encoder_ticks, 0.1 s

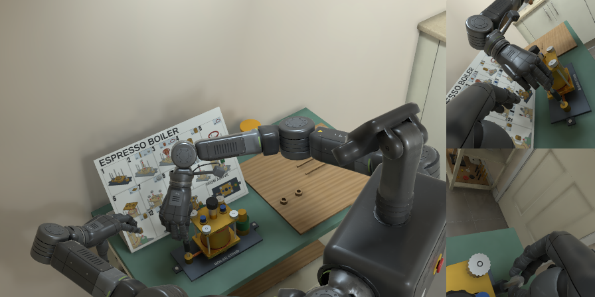R joints 80 10 -80 54 110 -74 -69, 529 30 135, -1 -1 -100, -31 95 -1, 7, tips 15 35 124, 24 58 125, 6 57 125, -10 41 65, -21 40 58. L joints 78 23 -45 32 104 -98 -87, 597 196 208, -3 -28 -96, 10 95 -29, 96, tips 15 12 123, 21 -106 124, 4 -106 125, -13 -107 122, -28 -104 102. Torso joints 290. Base. Camera -147 727 1281, 45 -60 -66, -83 -56 -6
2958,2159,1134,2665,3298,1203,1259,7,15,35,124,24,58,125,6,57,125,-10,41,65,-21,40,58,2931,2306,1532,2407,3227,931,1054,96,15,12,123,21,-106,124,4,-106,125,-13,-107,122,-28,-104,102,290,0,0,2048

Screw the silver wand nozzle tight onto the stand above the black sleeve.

2959,2252,1093,2859,3187,1392,1613,0,17,49,119,22,50,123,5,51,122,-10,40,62,-20,39,56,2931,2306,1532,2405,3227,931,1052,96,15,12,123,21,-106,124,4,-106,125,-13,-107,122,-28,-104,102,291,0,0,2048
